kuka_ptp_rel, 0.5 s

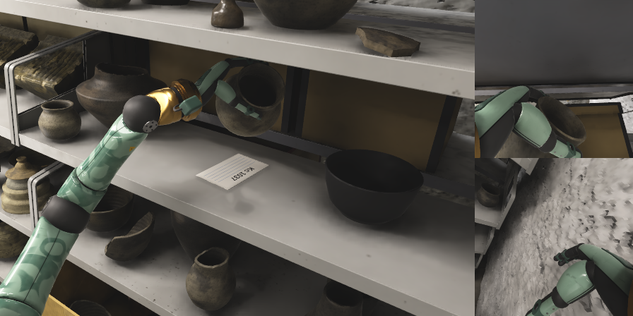R joints 156 3 1 67 -3 -52 -1, 501 -184 1247, 0 0 -100, 100 0 0, 81, tips 13 -10 103, 18 89 104, 3 90 105. L joints 133 70 100 78 49 52 -114, 468 446 1464, 94 -1 -33, -25 -67 -70, 79, tips 14 6 104, 16 -86 104, 3 -85 106. Torso joints 771. Camera 280 -193 1661, 21 87 -44, 98 -21 5

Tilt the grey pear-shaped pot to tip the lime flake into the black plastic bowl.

R: PTP_REL {A1 0.10, A2 -0.04, A3 0.00, A4 0.11, A5 0.00, A6 0.02, A7 0.03}
L: PTP_REL {A1 -1.79, A2 -5.13, A3 -4.43, A4 -4.05, A5 -1.93, A6 -9.48, A7 -12.12}
L: GRIP(64.6)
L: SET_thumb({thumb_x -1.4, thumb_y 0.2, thumb_z 0.0})
